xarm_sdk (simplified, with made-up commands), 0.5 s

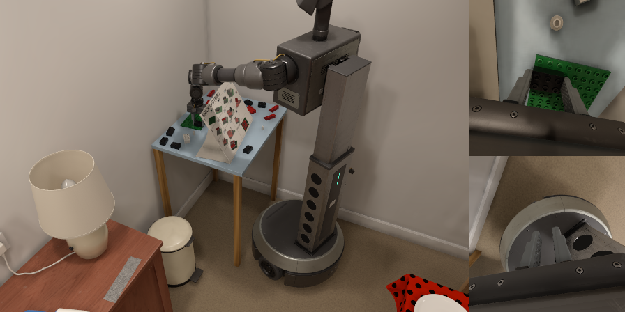R -71 -235 451, -16 0 -99, -89 43 15, 20. L 610 240 829, 0 0 -100, 90 44 0, 46. Base. Camera -820 1314 2042, 56 -53 -63, -69 -73 0
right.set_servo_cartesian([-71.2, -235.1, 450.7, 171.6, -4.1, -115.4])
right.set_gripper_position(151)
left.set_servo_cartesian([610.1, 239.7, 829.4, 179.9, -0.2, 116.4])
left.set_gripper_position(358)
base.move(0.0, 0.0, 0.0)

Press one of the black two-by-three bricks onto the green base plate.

left.set_servo_cartesian([610.2, 239.5, 813.1, 180.0, -0.2, 116.4])
left.set_gripper_position(277)
base.move(0.1, 0.0, 0.0)
